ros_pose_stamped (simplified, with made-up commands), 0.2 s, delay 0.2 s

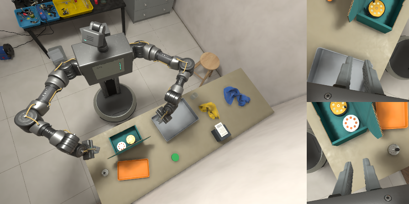R 601 -275 250, 11 31 -94, 98 -18 6, 20. L 591 195 258, 13 -30 -95, -97 -26 -5, 20. Base. Camera 741 -95 1367, -25 26 -93, 42 90 14
right_pose: {position: {x: 0.6013, y: -0.2750, z: 0.2495}, orientation: {x: -0.755, y: -0.634, z: -0.144, w: 0.084}}
right_gripper: {position: 0.0204}
left_pose: {position: {x: 0.5909, y: 0.1947, z: 0.2579}, orientation: {x: 0.779, y: -0.605, z: 0.144, w: 0.080}}
left_gripper: {position: 0.0204}
base: {forward: 0.0000, left: 0.0000, turn_left: 0.000}

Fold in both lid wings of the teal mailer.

right_pose: {position: {x: 0.6727, y: -0.2633, z: 0.2217}, orientation: {x: -0.695, y: -0.718, z: -0.026, w: 0.022}}
left_pose: {position: {x: 0.6523, y: 0.1404, z: 0.2229}, orientation: {x: 0.732, y: -0.680, z: 0.030, w: 0.019}}
base: {forward: -0.0001, left: 0.0000, turn_left: 0.000}
